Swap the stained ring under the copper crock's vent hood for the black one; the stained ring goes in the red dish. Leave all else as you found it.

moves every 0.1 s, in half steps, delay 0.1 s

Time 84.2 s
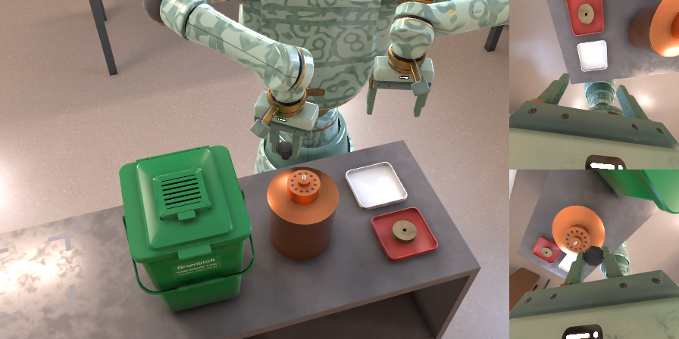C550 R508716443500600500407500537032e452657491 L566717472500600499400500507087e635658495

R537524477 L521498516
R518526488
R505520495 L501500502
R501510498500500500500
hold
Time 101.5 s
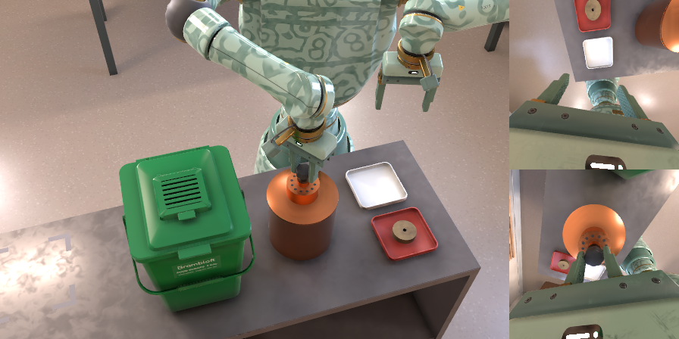C550 R515726438500600500423500564032e462664486 L570717475500600500400500507087e639659498

R500502500501574502500
R500504500502592501500
R500504500502600501500
R500504500504602501500
R500502500504602501500
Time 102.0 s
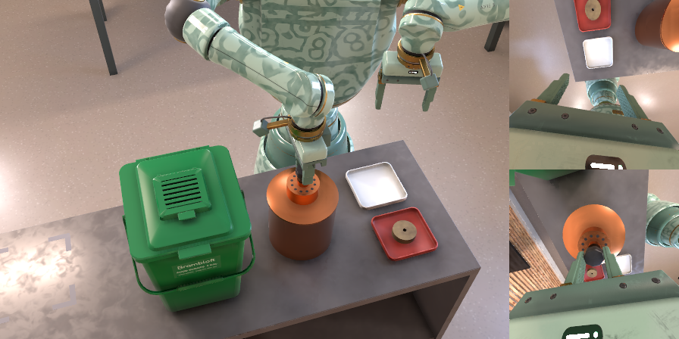C550 R515726438500600499484501599032e462664486 L570717475500600500400500507087e639659498

R500504500504602501500
R498504499504602501500
R498504499504602501500
R498504499504602499500
R498504499504602499500
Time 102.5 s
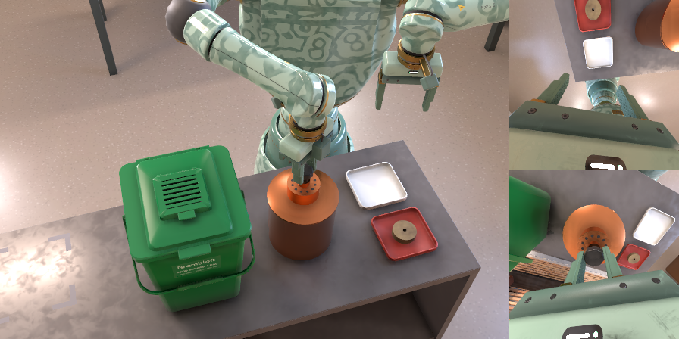C550 R516726438500600499572501570032e462665486 L570717475500600500400500507087e639659498

R496504499504602499500
R496504499502602499500
R496504499502602499500
R496504499502602501500
R496504499500602500500
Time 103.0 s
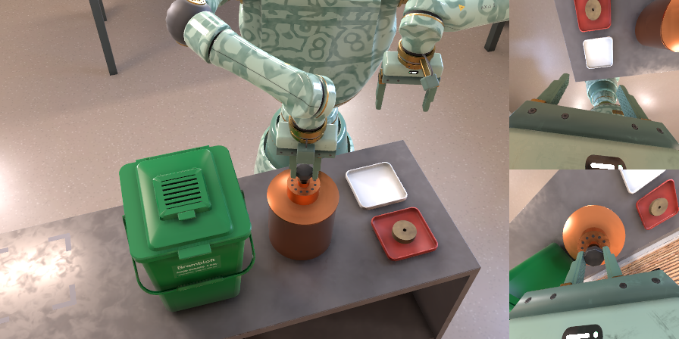C550 R515726438500600500598500481032e462666485 L570717475500600500400500507087e639659498

R496504499500602500500
R496502499502602501500
R496502501502602501500
R496504501501602502500
R496504501503602503500
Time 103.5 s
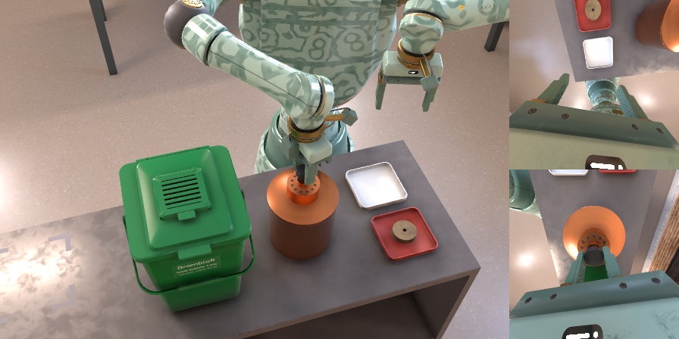C550 R515726438501600500541499409032e461667485 L570717475500600500400500507087e639659498

R496504501504602501500
R496504501504602501500
R498504501504602501500
R498506501504596501500
R498506501504558499500
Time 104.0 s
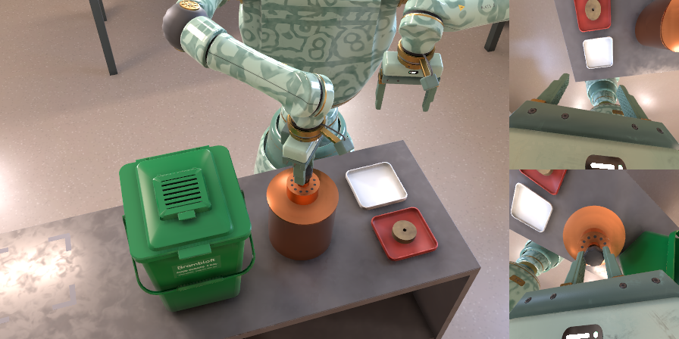C550 R515726438500600498447499415032e460669485 L570717475500600500400500507087e639659498

R498504501504520499500
hold
hold
R500500500500500500500
hold
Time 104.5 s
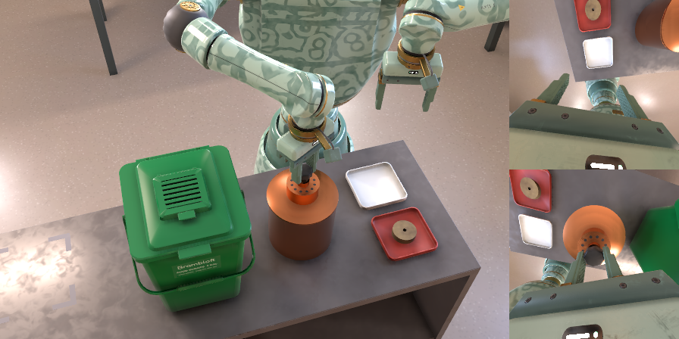C550 R515726438499600499427499431032e460669485 L570717475500600500400500507087e639659498

hold
hold
R500500500500500500500
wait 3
R500500500500498500515
R498502501501494498500
R498504501502486499500
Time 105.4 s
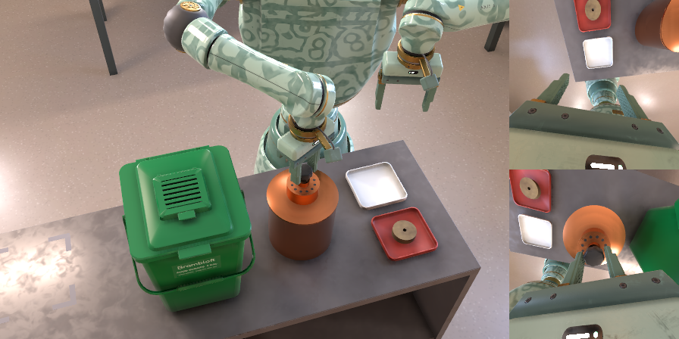C550 R515727438499600499428499431047e461669485 L570717475500600500400500507087e639659498

R499502502502468499500
R500500500501450498500
R500498500498426499500
R499498502498408499500
R501498502498400499500
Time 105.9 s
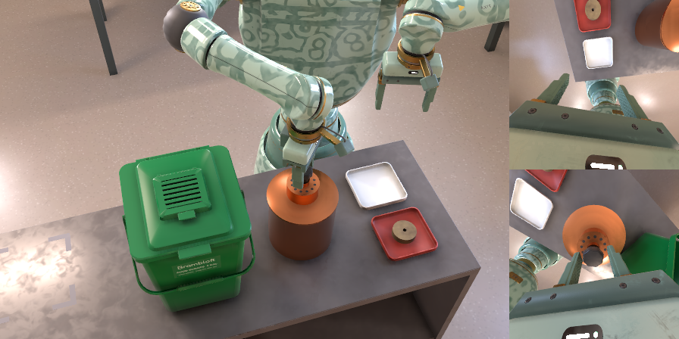C550 R515727438500600500468500405047e460669485 L570717475500600500400500507087e639659498

R501498502498398499500
R500498500498398499500
R500498500499398498500
R499498502499398498500
R499500502498400499500
